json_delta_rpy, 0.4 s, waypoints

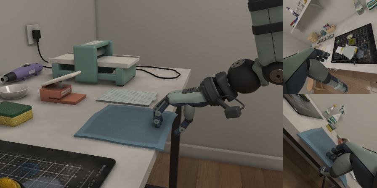R 415 -246 6, 24 -25 -94, 66 -66 35, 33, tips 12 17 104, 18 62 105, 3 62 105, -11 62 102. L 558 -69 370, 0 0 -100, -100 0 0, 81, tips 13 10 103, 18 -89 104, 3 -89 105, -11 -90 102. Camera 747 209 275, -47 -82 -32, -87 49 1

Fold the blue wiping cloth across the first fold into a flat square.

{"right": {"position": {"x": 2.0, "y": -3.2, "z": -0.4}, "rotation": {"roll": -3.0, "pitch": -2.9, "yaw": 0.6}, "grip": 0.30, "thumb": {"thumb_x": 1.0, "thumb_y": 8.2, "thumb_z": -1.0}, "index": {"index_x": 0.0, "index_y": -4.7, "index_z": -1.0}, "middle": {"middle_x": 0.0, "middle_y": -1.6, "middle_z": -0.1}, "ring": {"ring_x": 0.0, "ring_y": -5.0, "ring_z": 0.0}}, "left": {"position": {"x": 0.2, "y": 0.2, "z": 0.0}, "rotation": {"roll": 0.0, "pitch": -0.1, "yaw": 0.0}}}
